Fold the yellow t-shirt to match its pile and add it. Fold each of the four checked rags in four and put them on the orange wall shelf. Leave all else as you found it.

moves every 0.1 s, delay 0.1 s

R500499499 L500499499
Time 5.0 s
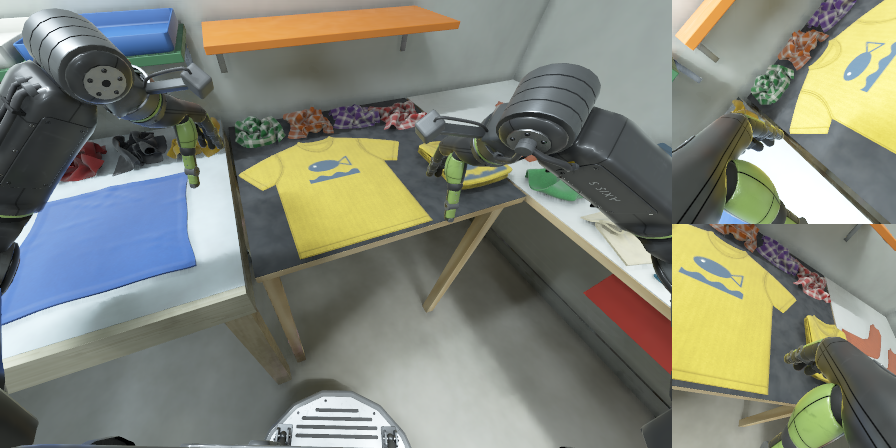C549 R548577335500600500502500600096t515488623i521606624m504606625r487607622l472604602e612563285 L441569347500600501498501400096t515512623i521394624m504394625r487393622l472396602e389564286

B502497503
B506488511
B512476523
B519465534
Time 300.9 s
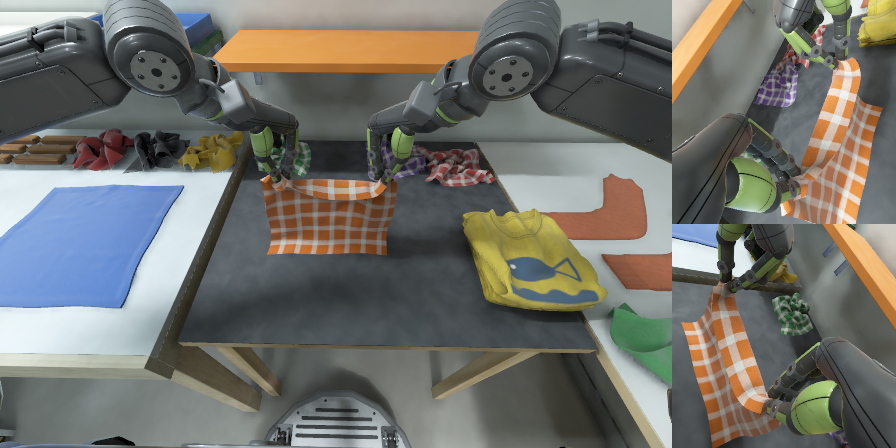C549 R521569337499600501434499575000t518538625i523552626m508549626r490543556l478542551e607536289 L479568338501600501432501427000t515465626i524450625m507450627r490457556l478458551e393531288

R501518523 L500518523e506510509
R501518523 L500518523e507509509
R501518523 L501518522
R500518523e493509507 L500518522
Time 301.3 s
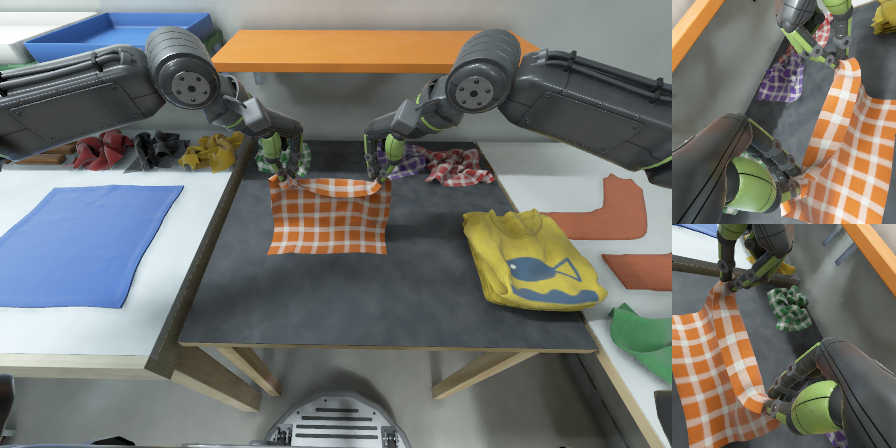C549 R521577348499600501434499575000t518538625i523552626m508549626r490543556l478542551e605540292 L479577348501600501432501427000t515465626i524450625m507450627r490457556l478458551e397535292

R501518523e492507507 L500518523
R501517523 L500518523
R501517523 L501517523
R500516523 L501516523
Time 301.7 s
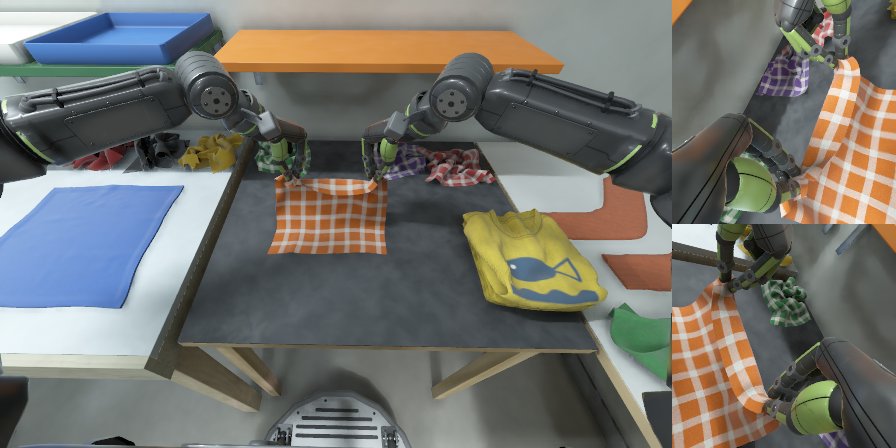C549 R521584357499600501434499575000t518538625i523552626m508549626r490543556l478542551e601544296 L479584358501600501432501427000t515465626i524450625m507450627r490457556l478458551e401539296

R501515524 L501514524
R501513524 L500512524
R501509520 L500509520
R500505514 L500506514
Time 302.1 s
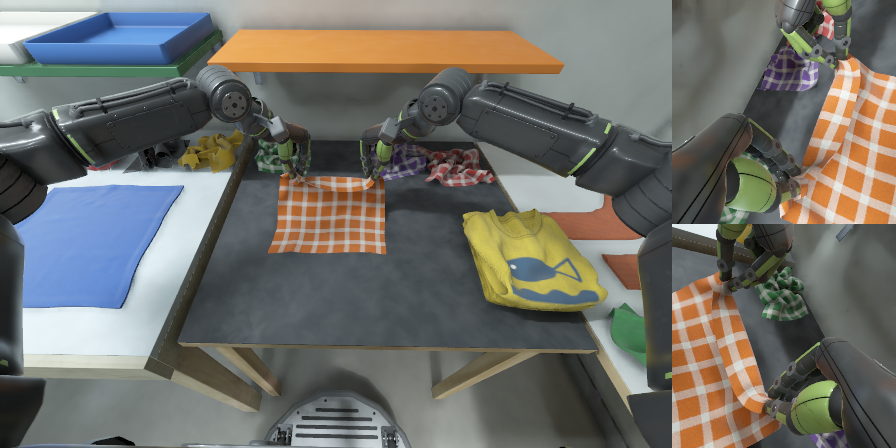C549 R522591368499600501434499575000t518538625i523552626m508549626r490543556l478542551e595548299 L479590369501600501432501427000t515465626i524450625m507450627r490457556l478458551e406543300

R500502507 L500502507
hold
hold
hold
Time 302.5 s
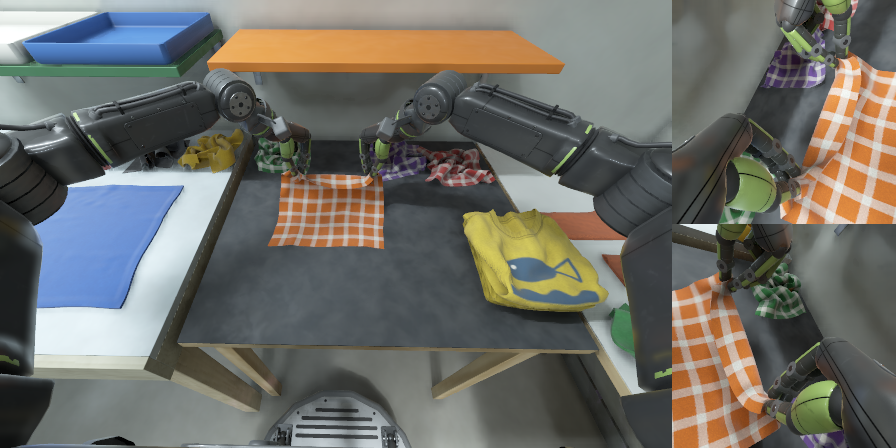C549 R521592370499600501434498575000t518538625i523552626m508549626r490543556l478542551e594548299 L479591371501600501432502427000t515465626i524450625m507450627r490457556l478458551e407544301

hold
hold
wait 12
R499499494499500500500 L500499494499500500500e499496499
R498500488 L500499488499500501500
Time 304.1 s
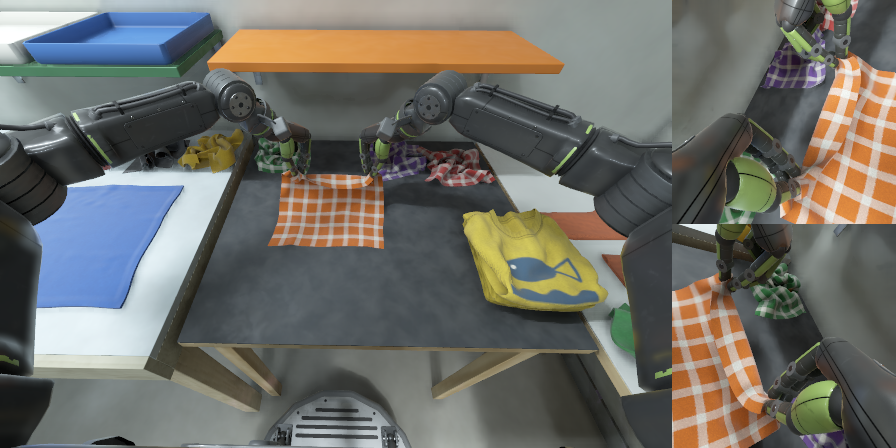C549 R521592370499600501434498575000t518538625i523552626m508549626r490543556l478542551e594548299 L479591371501600501432501427000t515465626i524451625m507450627r490457556l478458551e407544301

R497500481498500498500 L500500481498500502500
R496502476497500497500 L499501477497500503500
R496502475497500497500e503493498 L498502476497500503500
R496504475496500497500 L499504476497500503500
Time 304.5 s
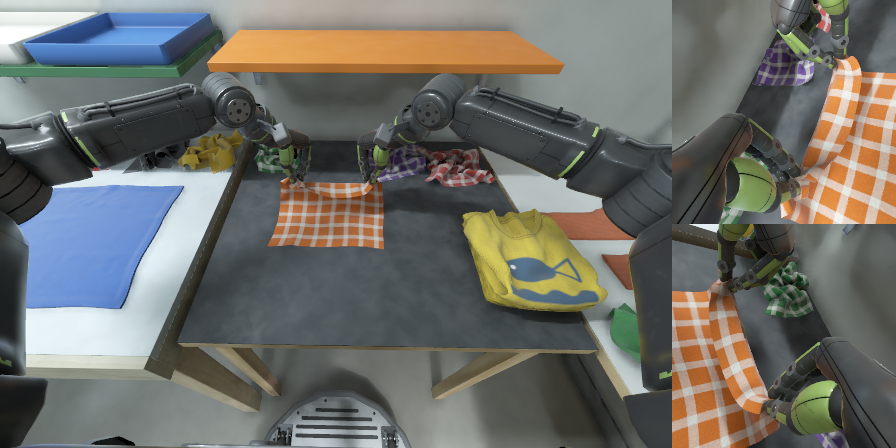C549 R520593362502600498434503575000t518538625i523552626m508549626r490543556l478542551e597547298 L479592363498600498432497427000t515465626i524451625m507450627r490457556l478458551e404542299

R496506475496500497500 L498507475496500503500
R496509476496500497500 L498509476496501504500
R497511477496500497500 L498511477496500504500e497499498
R498512479496500497500 L499511479496500503500e497499498
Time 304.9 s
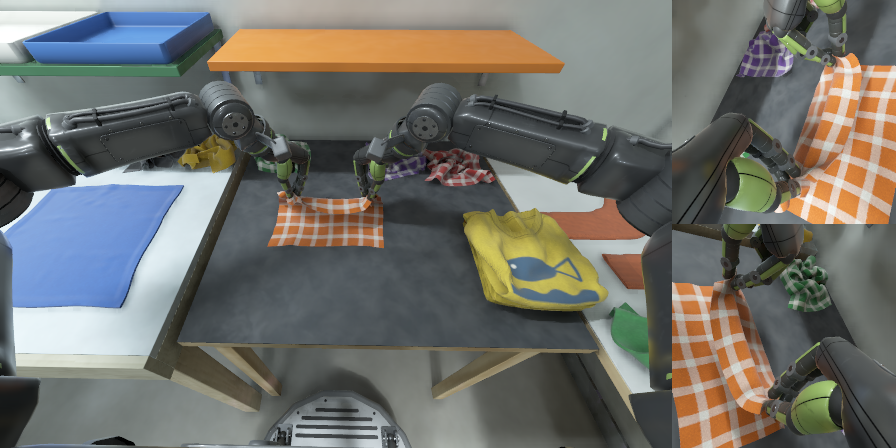C549 R519597351507599492435511575000t518538625i523552626m508549626r490543556l478542551e598546297 L478596352492599492432489427000t515465626i524451625m507450627r490457556l478458551e401542297

R498512480497500498500 L499511480e496499497
R498512481 L499512481e494503496
R499512483 L499512484
R499511487 L499512487
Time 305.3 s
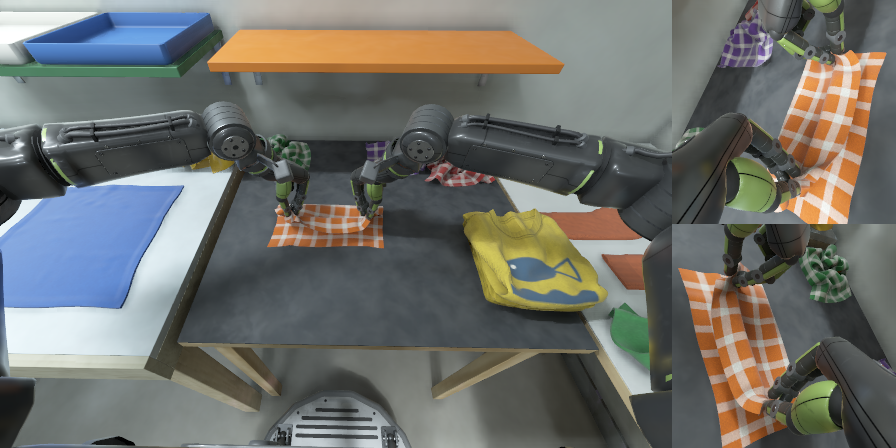C549 R518603343509599489435514575000t518538625i523552626m508549626r490543556l478542551e600548297 L477602344491599490432487428000t515465626i524451625m507450627r490457556l478458551e399543295

R500511493502500502500 L499512492502500499500
R501510498505500503500 L499510497504500497500
R501510499506500504500 L499510499505500495500
R501509499506500505500 L500509499505500494500
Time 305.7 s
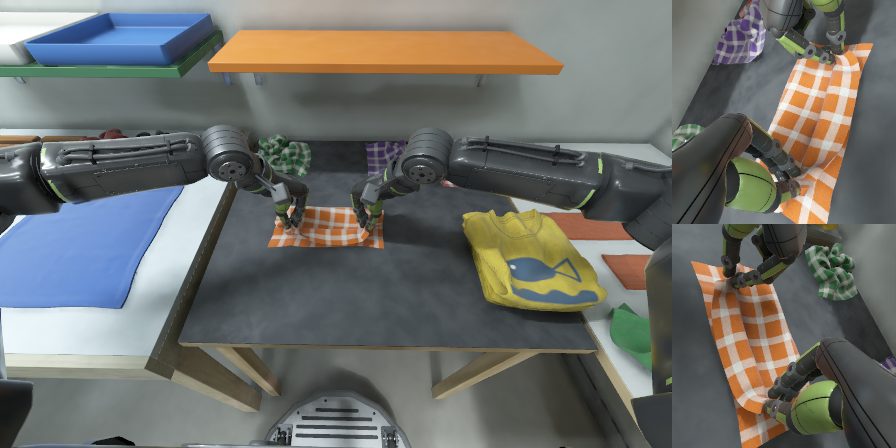C549 R518608341505600495435507576000t518538625i523552626m508549626r490543556l478542551e602552295 L477607342495600495432493427000t515465626i524451625m507450627r490457556l478458551e396546293

R501507499505500504500 L500507499505500495500
R501505499503500503500 L500504499504500497500
R500502499502500502500 L499502500
hold
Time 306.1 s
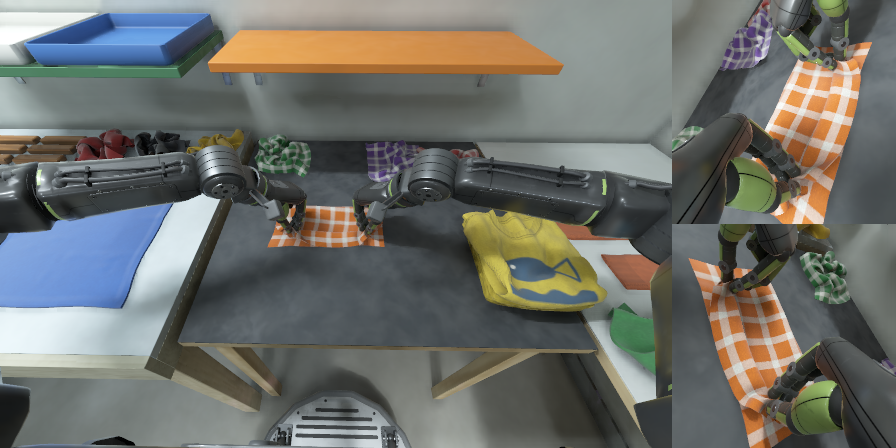C549 R518610342500600500435500576000t518538625i523552626m508549626r490543556l478542551e605555293 L477609343500600500431500427000t515465626i524451625m507450627r490457556l478458551e393549291

hold
hold
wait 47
R500496500498500498500 L501495499498500502500
R500492501495500496500 L501491500495500504500
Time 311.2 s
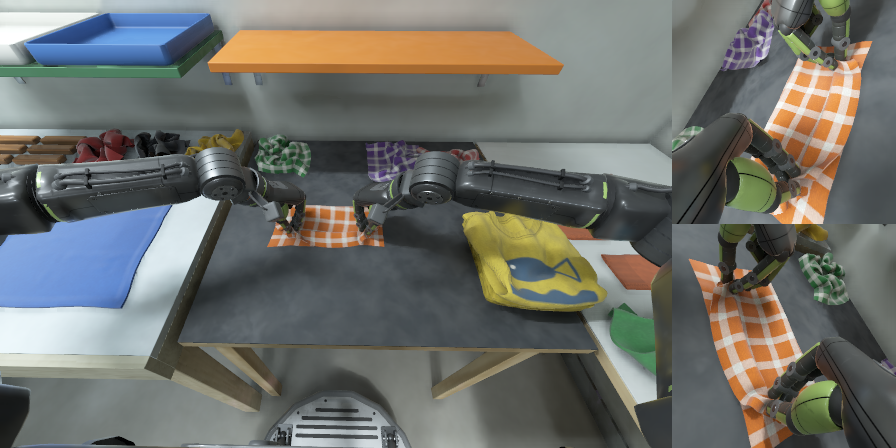C549 R518610342501600499435501576000t518538625i523552626m508549626r490543556l478542551e604554293 L477609343499600499432498427000t515465626i524451625m507450627r490457556l478458551e394549292

R499489501492500494500 L501489501493500507500
R498488500490500492500 L501489501491500509500
R498491500490500491500 L502491500490500509500
R498495501491499491500 L502494500491500509500
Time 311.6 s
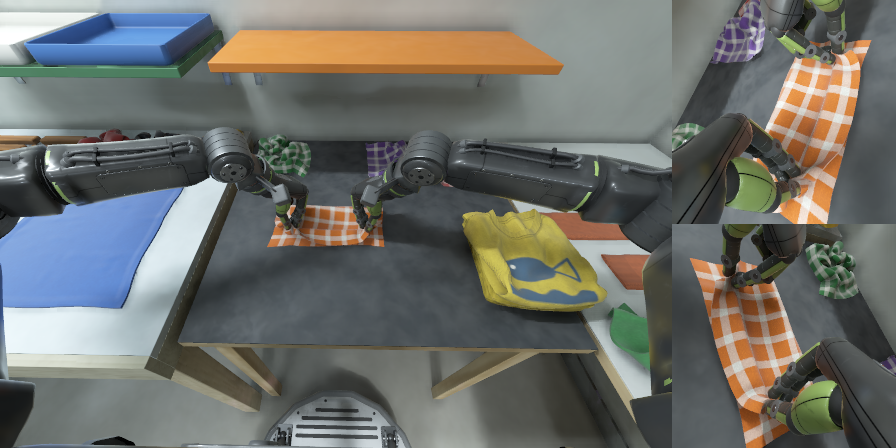C549 R518606342512598486436518575000t518538625i523552626m508549626r490543556l478542551e598549298 L477605343487598486433481428000t515465626i524451625m507450627r490457556l478458551e400544296

R499500501492499493500 L502500501492500508500
R498503502493500494500 L502503502494500506500
R499505502495500495500 L502505502495500504500
R498505501497500497500 L502505502497500503500e511498506
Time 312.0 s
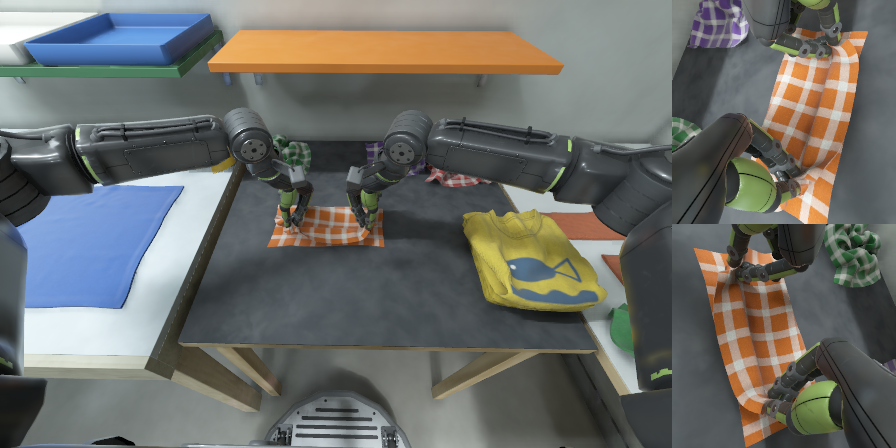C549 R517607342520595476438531572000t518538625i523552626m508549626r490543556l478542551e591548301 L477606343479595477435469431000t515465626i524451625m507450627r490457556l478458551e407543300

R499503500 L501503500
L501500499500500501500
R501499499500500500500
Re498497501
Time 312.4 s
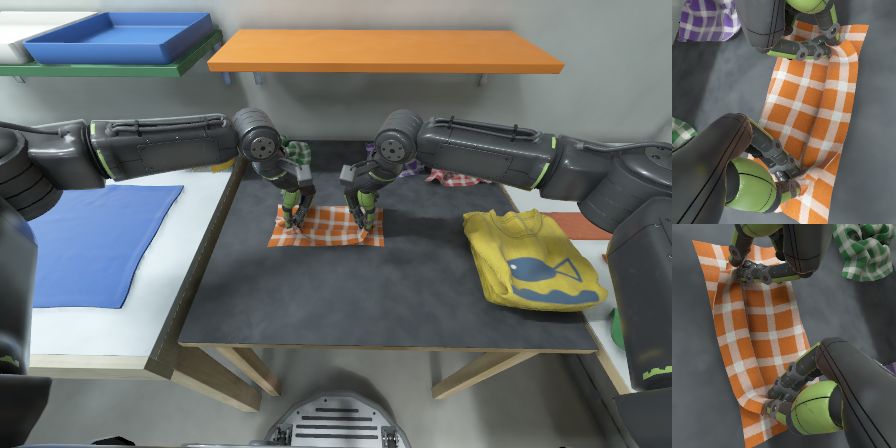C549 R517608343522594475438534571000t518538625i523552626m508549626r490543556l478542551e590548302 L478607344476594475436466431000t515465626i524451625m507451627r490457556l478458551e408542301

hold
hold
hold
hold
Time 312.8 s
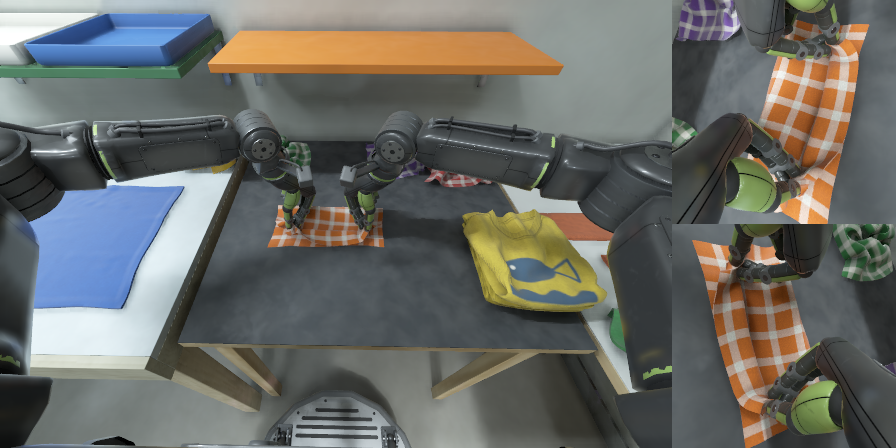C549 R518608343522594474438534571000t518538625i523552626m508549626r490543556l478542551e590548302 L478608344476594475436466431000t515465626i524451625m507451627r490457556l478458551e408542301

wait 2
R501499498t498518493i498492497m498493496r499500501 L499499498t502479493i498506498m498509495
R502499497t497505497i500503499m499505499r500498504l500499501 L497499497t501492497i500495501m499497498r500500503l501502502
R503499496t497488499i501515500m499519500r500497508l501498505 L497498496t500509498i501483501m500480500r501503505l501502507
R503499496t497481500i500519500m500520500r500498505l501498507 L497498496t500517499i501480500m501477499r500502509l500502505
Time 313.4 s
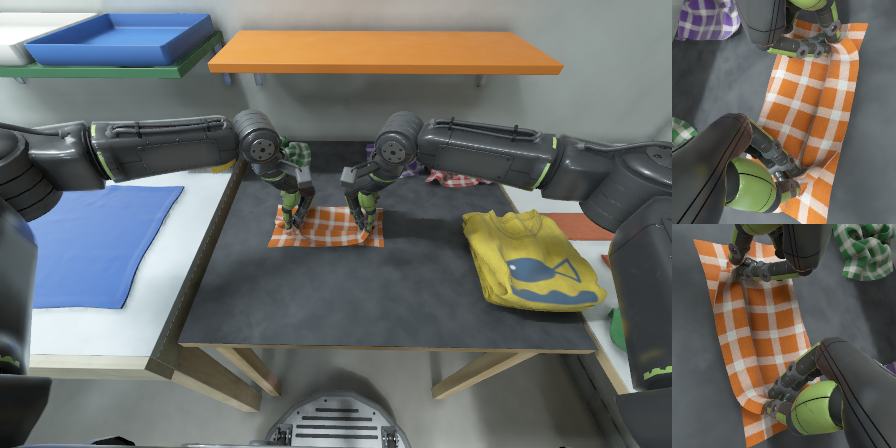C549 R518608342522594474438534571002t517539624i523556625m507555625r490541560l478541553e591548301 L477608343477594475436466431002t516462624i524445626m506445626r490458559l479460554e407542301

R503499496t498479501i500517500m499520500l501499506 L498499496t499520500i500483500m500479499l500501503
R502499496t499489500i500510500r500500502 L498499496t500511500i499489499m500491499r500500504l500500502
R502499497l500500502 Lr500500502
R501498498r500500502 L499498498
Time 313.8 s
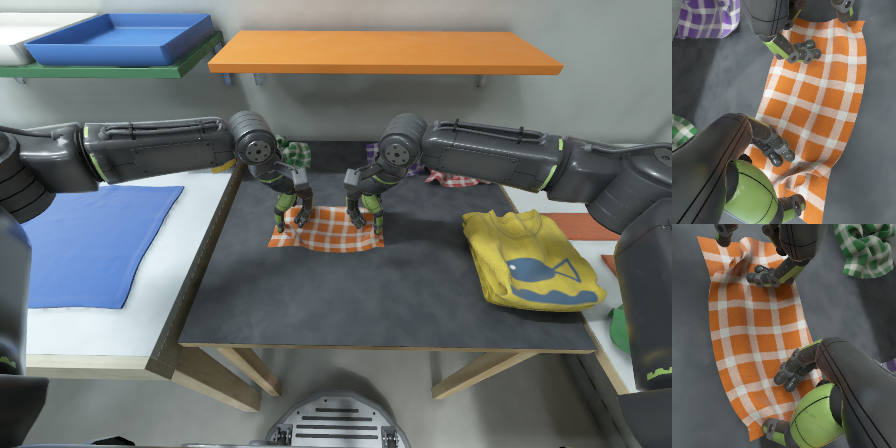C549 R519608341522594474438534571039t515520625i524573626m506574625r490540563l479539559e592548301 L476608342476594475436466431039t515481624i523428625m506425625r490459565l478461557e406542300

R502493498503500503500r500500502 L498493498503500497500l501500502
R503487498507500506500 L497488498507500494500
R504484498509500507500 L497485498508500492500
R504484497509500507500 L497484498508500492500
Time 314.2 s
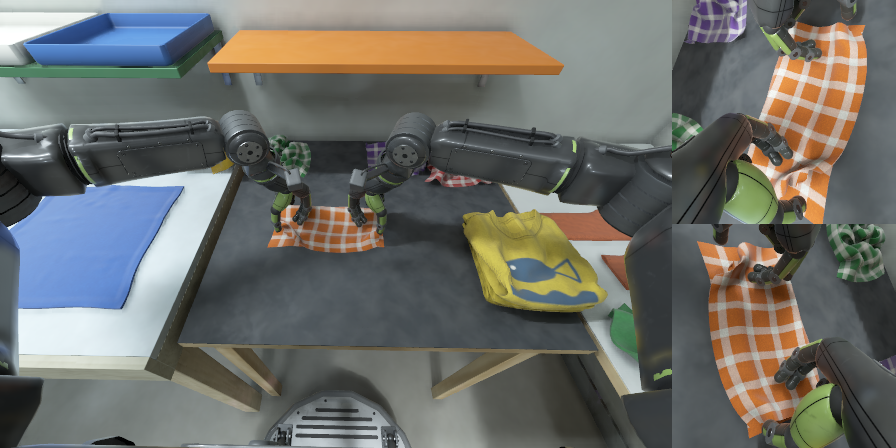C549 R520605341517597481437526573041t515519624i524574626m506575625r490540566l479539560e597547298 L475605342482597481434474429040t515481624i523426625m506426625r490460566l479461560e401542296

R504485498508500507500 L497485498508500493500
R503487499507501507500 L497487499507500493500
R502492499505500504500 L498491499504500496500
R501497499502500501500
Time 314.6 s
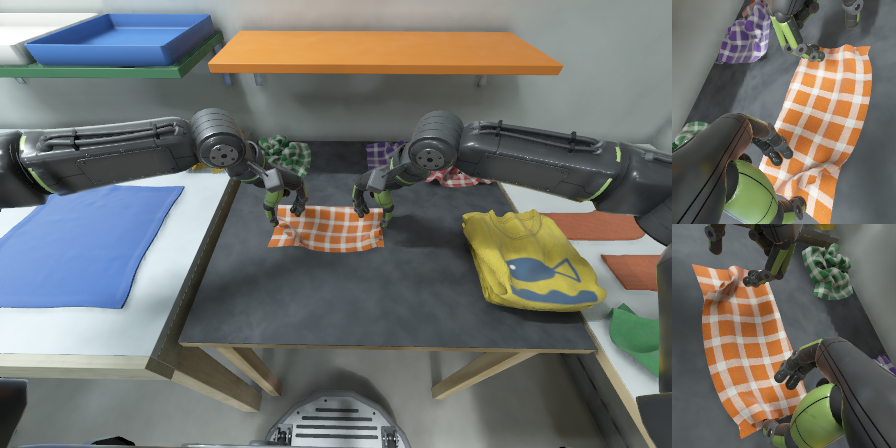C549 R521600341507599492435510575041t515519624i524574626m506575625r490540566l479539560e604547294 L474599342493599492432489427040t515481624i523426625m506426625r490460566l479461560e395542292

L500499499500500500500
hold
L500499499501500499500
R500499498502500502500 L501499499502500498500
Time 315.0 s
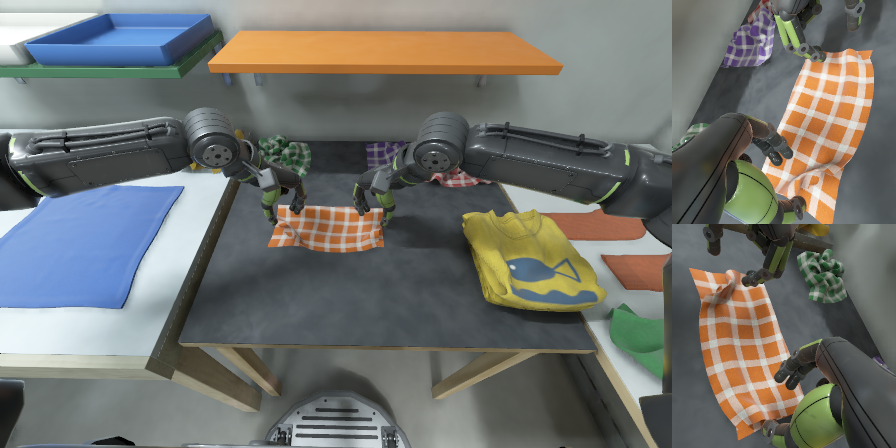C549 R521600341507599492435510575041t515519624i524574626m506575625r490540566l479539560e604547294 L474599342493599492432489427040t515481624i523426625m506426625r490460566l479461560e394542291

R499499497504499504500 L502500500504501496500
R499500497507499506500 L504500501507501494500
R499501497509499508500 L504501502509501492500
R500501496510499509500 L504502501510501490500
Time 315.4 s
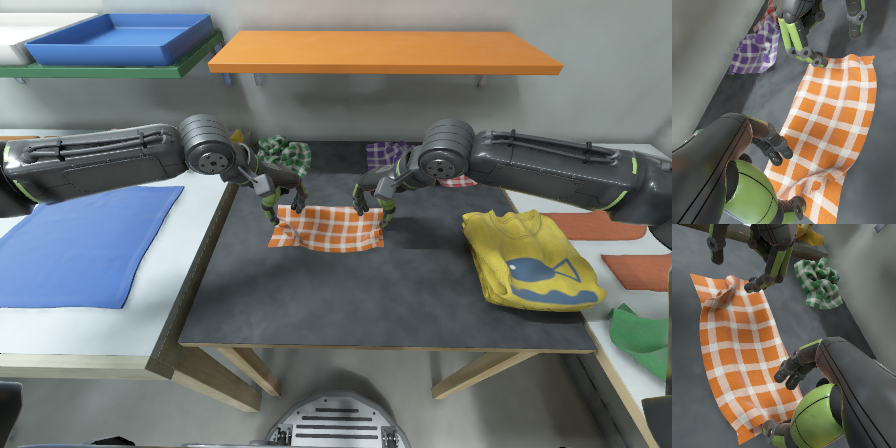C549 R520600340500600500434500575041t515519624i524574626m506575625r490540566l479539560e608550290 L476599343500600500431500428040t515481624i523426625m506426625r490460566l479461560e391545289

R500502496510499509500 L503502501510501490500
R500503497510499509500 L502503501510501491500
R500504497510499509500 L502504500509501491500
R500505497510499509500 L501505500509502490500
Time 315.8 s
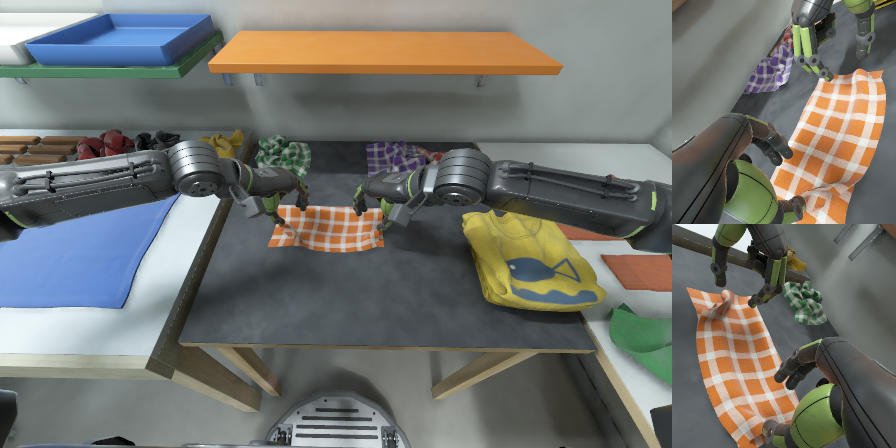C549 R519601340486598514434480572041t515519624i524574626m506575625r490540566l479539560e614556284 L477601344514598514431520430040t515481624i523426625m506426625r490460566l479461560e386551284

R500505497510499509500 L500505499510502490500
R501506498509499508500 L500506498509501492500
R502507498508499506500 L500507498507501494500
R501510499 L500509499504500496500
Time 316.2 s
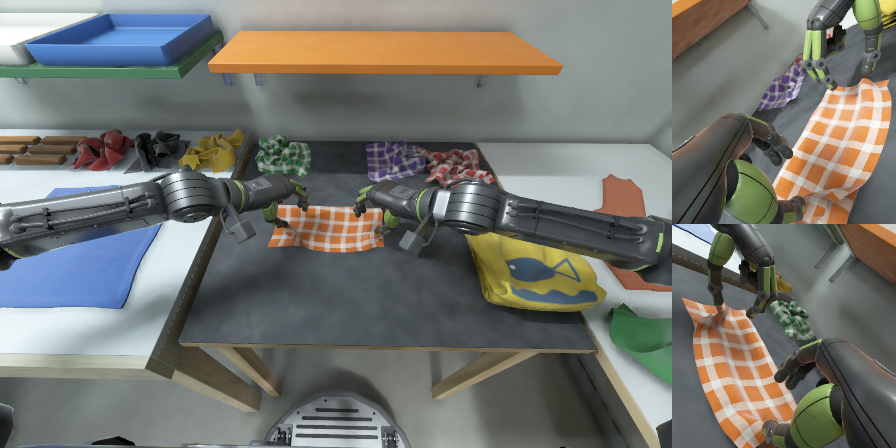C549 R519603340474593527436462567041t515519624i524574626m506575625r490540566l479539560e618564279 L478603344527593526433537436040t515481624i523426625m506426625r490460566l479461560e383558279

R500512499 L500511499501500498500
R500510499500500501500 L500510500
R500507499 L500507500
R501504500 L500504499
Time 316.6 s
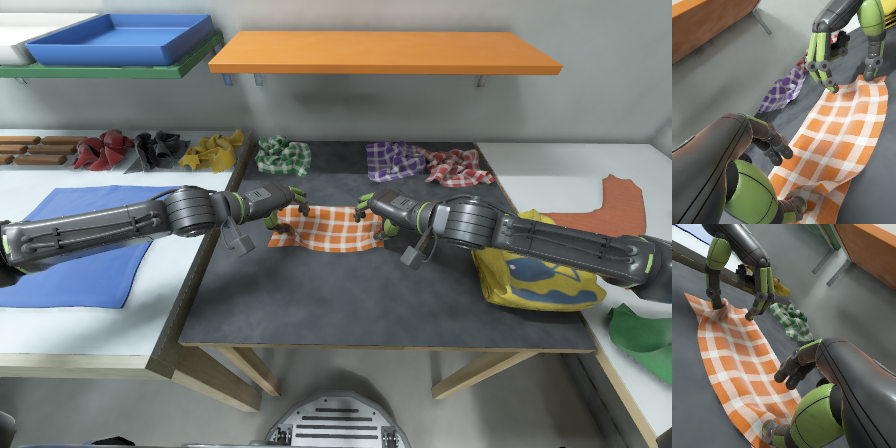C549 R519608340472591529437459566041t515519624i524574626m506575625r490540566l479539560e618567277 L478607345529591528434541437040t515481624i523426625m506426625r490460566l479461560e383561279

R500502499 L500502499
Re500496502
hold
hold
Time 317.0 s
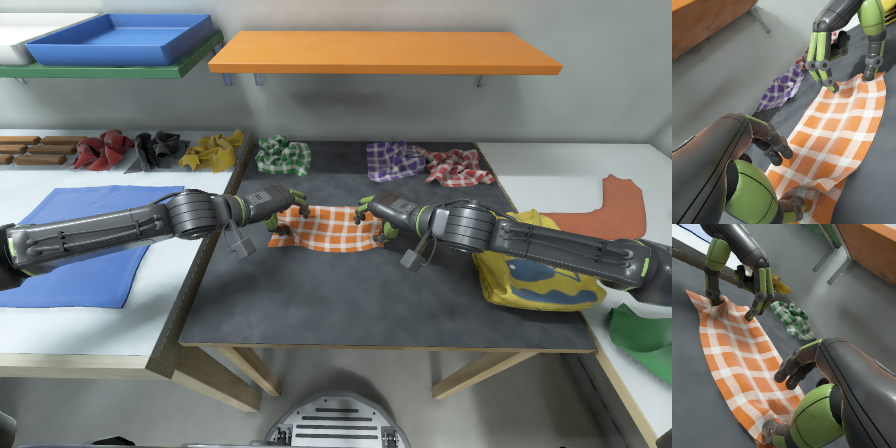C549 R519609340472591529437459566040t515519624i524574626m506575625r490540566l479539560e618566278 L478608345529591528434541437040t515481624i523426625m506426625r490460566l479461560e383561279

hold
R501499499 L499499498
R501499498 L497499496
R502499497 L496499495
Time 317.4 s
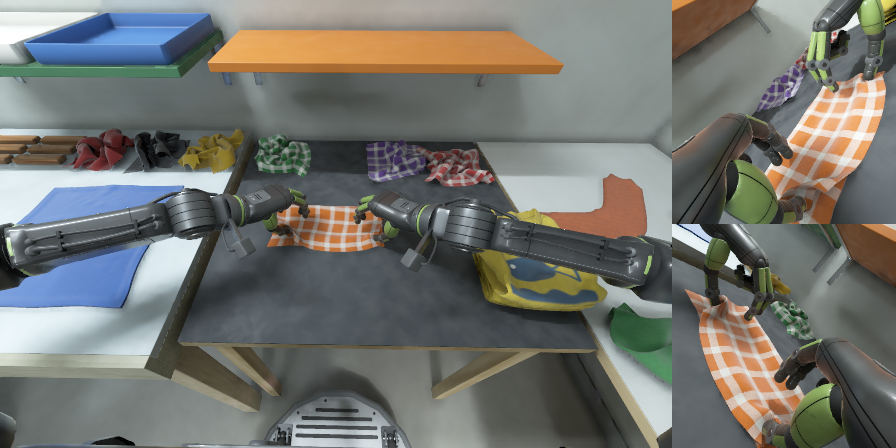C549 R519609339472591529437459566040t515519624i524574626m506575625r490540566l479539560e618566278 L477608344529591528434541437040t515481624i523426625m506426625r490460566l479461560e382561278

R502499497 L494499494
R502499497 L493499494
R502499497 L494499494
R503499497 L494499493
